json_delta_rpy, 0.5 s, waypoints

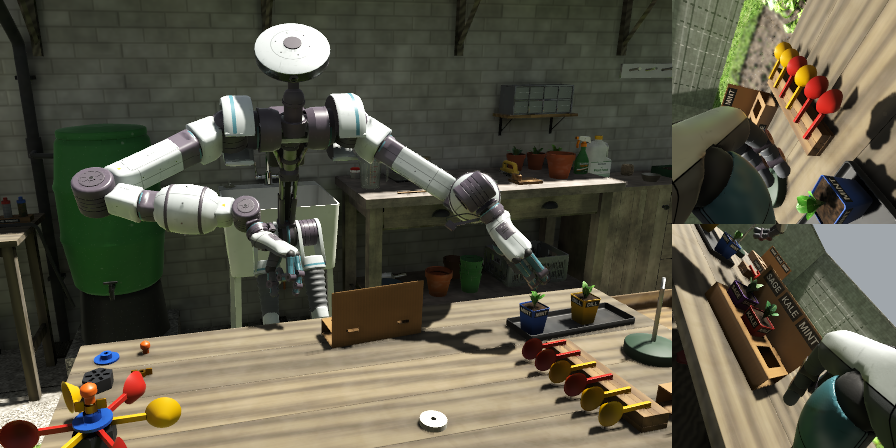R 565 -125 916, 38 -5 -92, 74 62 27, 38, tips 21 18 153, 22 98 154, 8 54 93. L 803 462 986, -11 57 -82, -99 -4 11, 61, tips 21 -17 154, 30 -98 155, 5 -99 155. Base. Camera 1944 -346 1502, -93 25 -28, 26 97 -1

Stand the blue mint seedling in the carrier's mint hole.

{"right": {"position": {"x": 0.0, "y": 0.1, "z": -0.2}, "grip": 0.31, "thumb": {"thumb_x": 0.2, "thumb_y": 0.7, "thumb_z": 0.2}, "index": {"index_x": 0.0, "index_y": -0.3, "index_z": 0.0}, "middle": {"middle_x": 0.8, "middle_y": 0.0, "middle_z": -0.1}}, "left": {"position": {"x": 10.9, "y": 24.9, "z": -26.2}, "rotation": {"roll": 0.2, "pitch": -0.1, "yaw": 5.8}, "thumb": {"thumb_x": -0.1, "thumb_y": -0.4, "thumb_z": 0.0}, "index": {"index_x": 0.0, "index_y": -0.2, "index_z": 0.0}, "middle": {"middle_x": 0.0, "middle_y": -0.1, "middle_z": 0.0}}, "base": {"forward": 0.1, "left": 0.1, "turn_left": 0.0}}
